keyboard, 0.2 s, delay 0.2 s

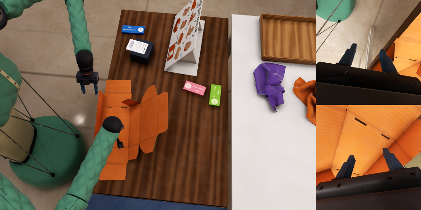R -225 1408 483, -14 98 15, -74 -1 -67, 70. L -366 1430 738, -1 90 -43, 100 -1 -4, 57. Base. Camera 1480, 0 91 42, 100 0 0

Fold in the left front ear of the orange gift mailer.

R> f11
